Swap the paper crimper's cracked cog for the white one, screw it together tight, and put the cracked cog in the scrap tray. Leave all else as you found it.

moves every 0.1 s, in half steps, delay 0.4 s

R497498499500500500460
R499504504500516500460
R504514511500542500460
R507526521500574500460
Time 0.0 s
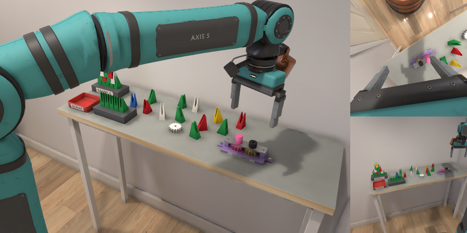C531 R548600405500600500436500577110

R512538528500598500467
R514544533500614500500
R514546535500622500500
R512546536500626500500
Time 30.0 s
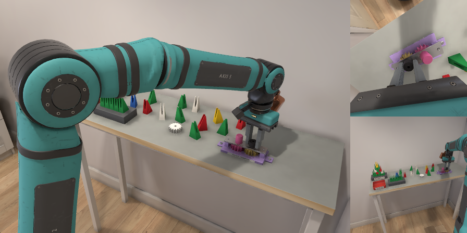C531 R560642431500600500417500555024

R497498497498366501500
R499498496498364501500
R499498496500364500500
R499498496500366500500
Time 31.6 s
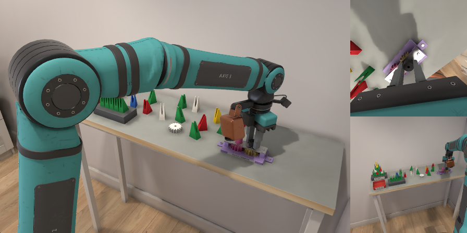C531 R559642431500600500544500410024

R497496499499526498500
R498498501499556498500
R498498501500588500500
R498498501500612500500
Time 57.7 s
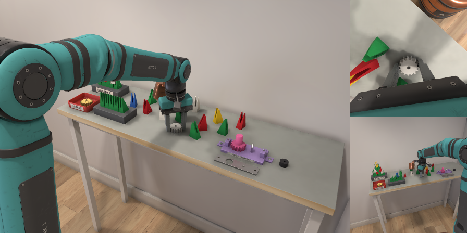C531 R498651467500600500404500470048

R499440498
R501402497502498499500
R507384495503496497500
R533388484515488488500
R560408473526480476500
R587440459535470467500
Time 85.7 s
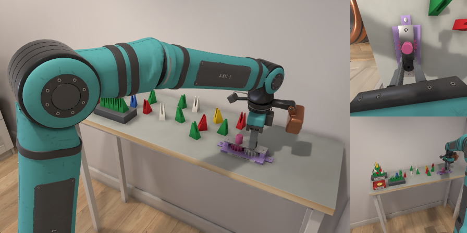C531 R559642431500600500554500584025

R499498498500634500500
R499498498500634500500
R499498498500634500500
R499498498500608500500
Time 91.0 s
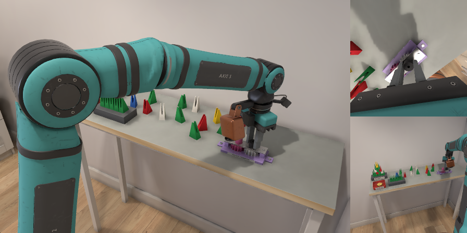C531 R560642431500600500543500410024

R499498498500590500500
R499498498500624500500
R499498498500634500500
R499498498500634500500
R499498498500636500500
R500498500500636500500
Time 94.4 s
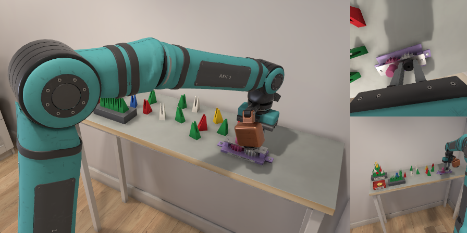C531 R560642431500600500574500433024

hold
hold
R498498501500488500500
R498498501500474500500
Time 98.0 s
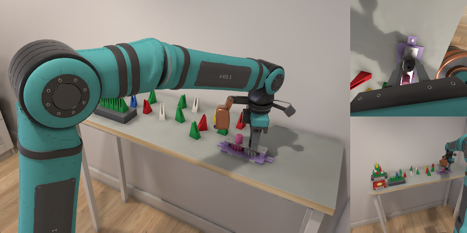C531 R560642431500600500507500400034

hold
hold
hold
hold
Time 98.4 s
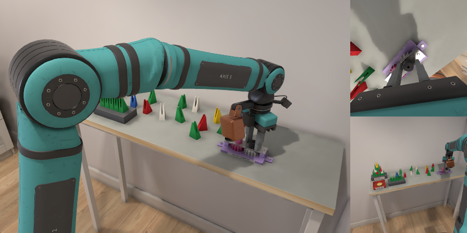C531 R560642431500600500544500410034

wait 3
R497496499
hold
hold
R497496499500546500500
R497496499500590500500
R497496499500626500500
R497496499500634500500
R497496499500634500500
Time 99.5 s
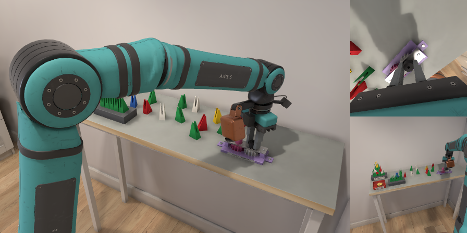C531 R560642431500600500543500410025

R497496499500634500500
R497496499500634500500
R497496499500634500500
R497496499500634500500
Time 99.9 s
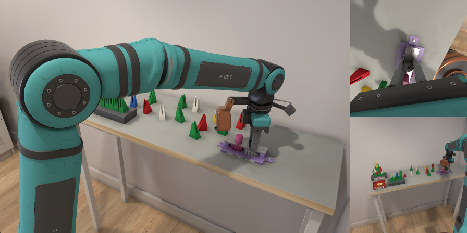C531 R560642431500600500464500407025

R498496501500636500500
R498496501500636500500
R498496501500634500500
R498496501500634500500
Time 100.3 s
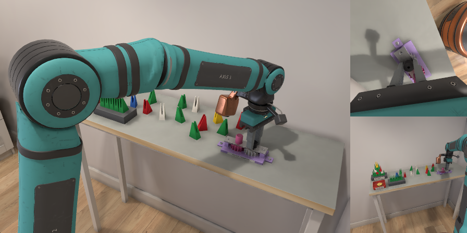C531 R560642431500600500412500452025

R498496501500634500500
R498496501500634500500
R498496501500634500500
R500496500500634500500
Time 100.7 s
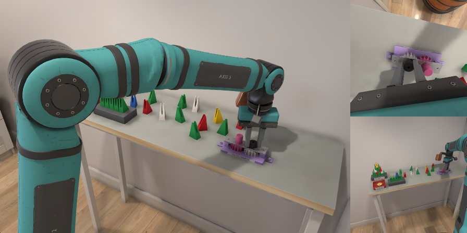C531 R560642431500600500405500531025

R500496500500636500500
R500496500500636500500
R500496500500636500500
R499496498500634500500
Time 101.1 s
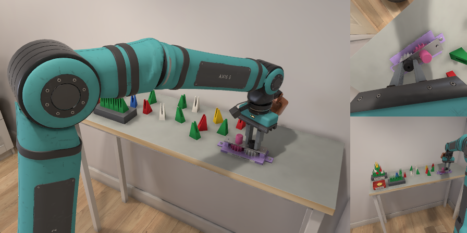C531 R559642431500600500456500590025

R499496498500634500500
R499496498500634500500
R499496498500634500500
R499496498500634500500
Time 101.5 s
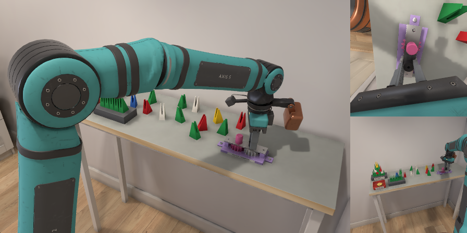C531 R559642431500600500536500593025

R499496498500634500500
R499496498500634500500
R499496498500636500500
R499496496500634500500
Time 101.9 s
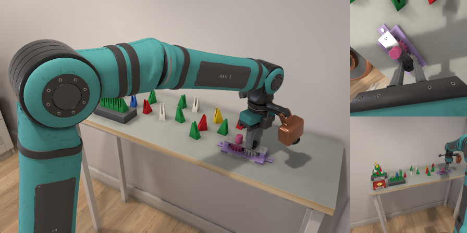C531 R560642431500600500592500539025

R497496497500606500500
R497496497500562500500
hold
R497496497500506500500
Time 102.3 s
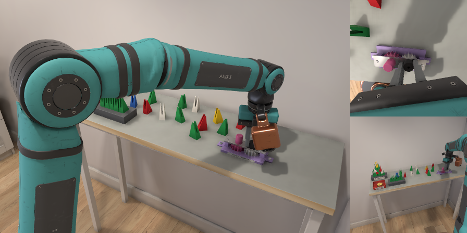C531 R560642431500600500592500460025

hold
hold
R497496497500500500510
R497496497500500500509
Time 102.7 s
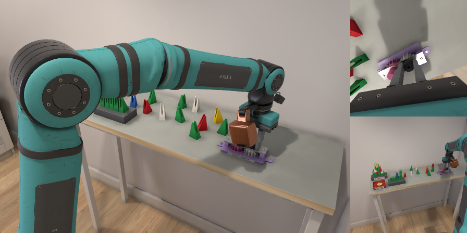C531 R560642431500600500571500429025

hold
R500498500500488500500
R500498500500472500500
R498498501500442500500
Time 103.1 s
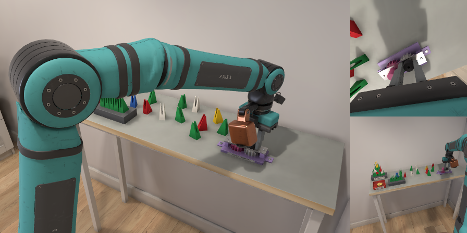C531 R560642431500600500570500429034

R497498499499412498500
R497498499499388498500
R499496498500376500500
R498496501500372500500
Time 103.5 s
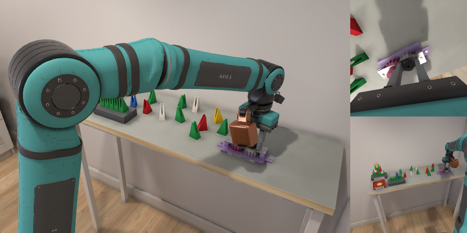C531 R560642431500600500577500436034

R500498500500372500500
R498498501500372500500
R497498499500372500500
R497498499500372500500
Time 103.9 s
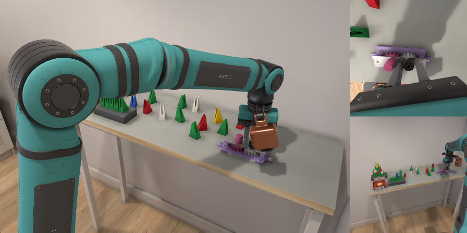C531 R560642431500600500600500496034

R497496499502372499500
R499496498502372499500
R499496498502372499500
R499498498500372500500
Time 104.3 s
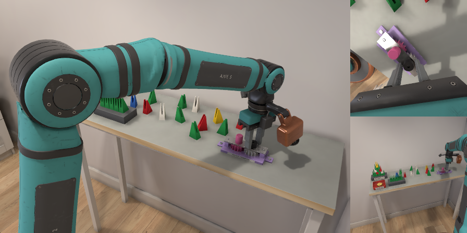C531 R560642431499600500574501567034

R497498499500372500500
R498498501500400500500
R498498501502440499500
hold
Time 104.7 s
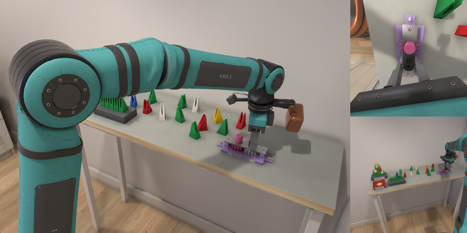C531 R560642431500600500507500600034

R499498498500496500479
hold
hold
hold
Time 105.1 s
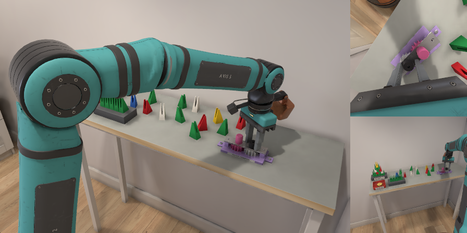C531 R560642431500600500454500589034

hold
hold
hold
R497498499500508500500
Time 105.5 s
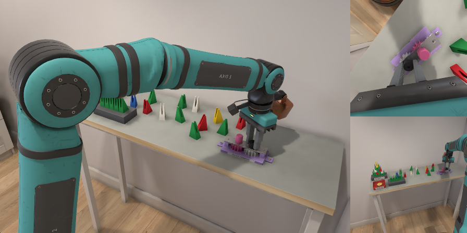C531 R560642431500600500454500589025

R497498499500544500500
R497498499500588500500
R497498499500620500500
R497498499500632500500
R497498499499634498500
R499498498499634498500
R499498498499634498500
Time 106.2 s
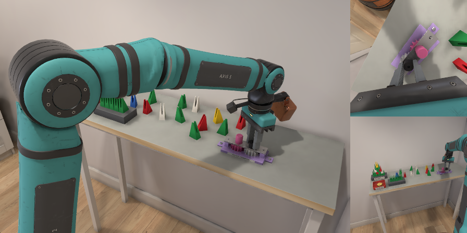C531 R560642431500600500484500599025

R499498498500634500500
R497498499500634500500
R497498499500636500500
R497498499500636500500
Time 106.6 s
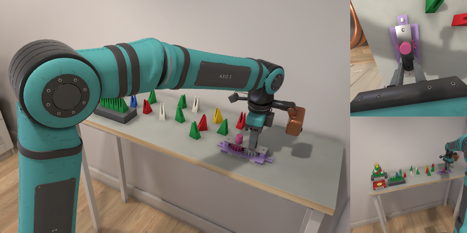C531 R560642431500600500560500580025

R497498499500632500500
R497498499500620500500
R497498499500604500500
R498498501500582500500
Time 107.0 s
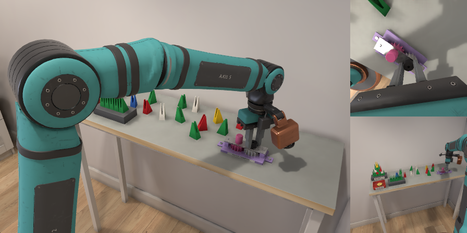C531 R560642431500600500599500514025

R498496501500566500500
R500496500500542500500
hold
hold
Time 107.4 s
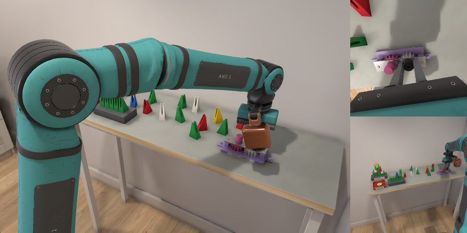C531 R560642431501600500585499448026

hold
R497498499
R497498499500500500512
hold
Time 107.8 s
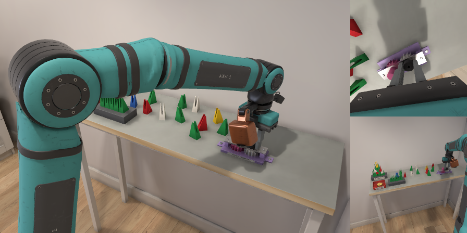C531 R560642431500600500571500430024

hold
hold
R499492498
R499472498
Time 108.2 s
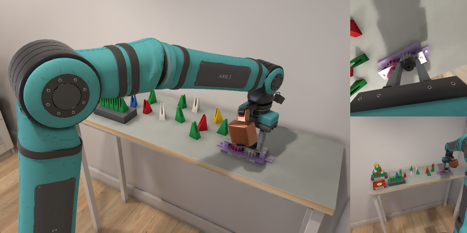C531 R560642431500600500571500429036

R497444499502498499500
R495414498504488494500
R489398493508472487500
R483404487511450477500
R478420484514432468500
R474438481512420460500
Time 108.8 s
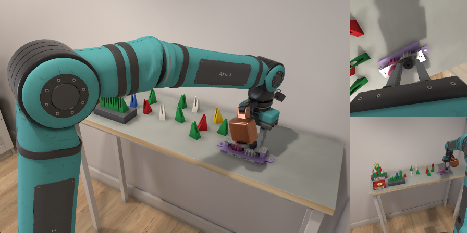C531 R560637431500600500571500430036

R473448482510418454540
R472450480505418452540
R473452482502422451540
R475458483499432454540
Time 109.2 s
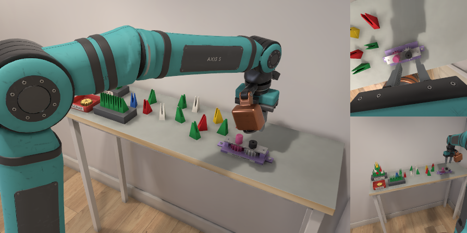C531 R557622429513599509589493454036

R478464486496446459530
R486478490497466473500
hold
hold
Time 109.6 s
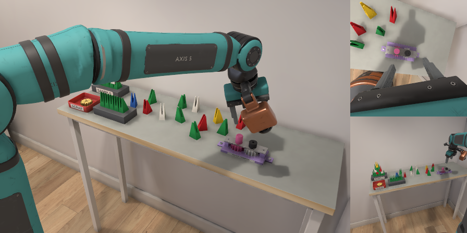C531 R552613426532592523594467500090

hold
hold
R497496499
hold
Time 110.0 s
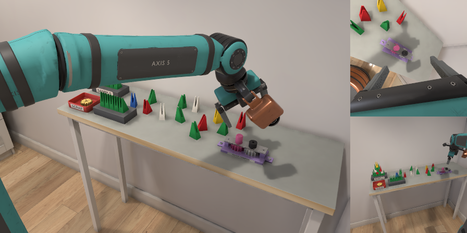C531 R550610425541587529586453519110

hold
hold
hold
hold
